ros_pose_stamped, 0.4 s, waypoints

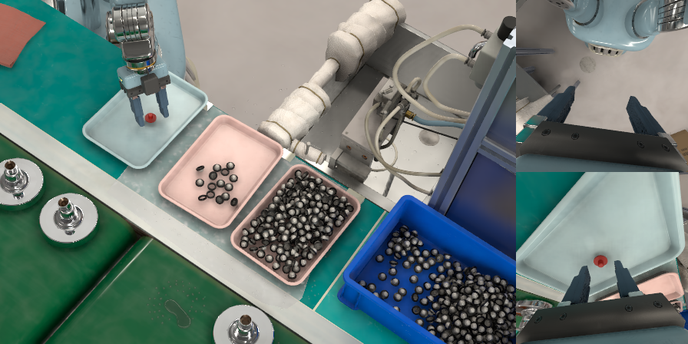R 79 -524 33, 11 -32 -94, 95 31 0, 45. L 312 -19 188, 0 0 -100, 0 100 0, 94. Camera -7 -1632 1511, 16 53 -83, 98 -18 8
right_pose: {position: {x: 0.0791, y: -0.5243, z: 0.0325}, orientation: {x: 0.578, y: 0.798, z: -0.100, w: 0.140}}
right_gripper: {position: 0.0452}
left_pose: {position: {x: 0.3121, y: -0.0189, z: 0.1882}, orientation: {x: 0.000, y: -1.000, z: -0.001, w: 0.001}}
left_gripper: {position: 0.0940}

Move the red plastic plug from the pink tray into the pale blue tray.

right_pose: {position: {x: 0.0761, y: -0.5136, z: 0.0775}, orientation: {x: 0.573, y: 0.802, z: -0.101, w: 0.139}}
right_gripper: {position: 0.0604}
left_pose: {position: {x: 0.3121, y: -0.0187, z: 0.1886}, orientation: {x: 0.000, y: -1.000, z: 0.000, w: 0.001}}
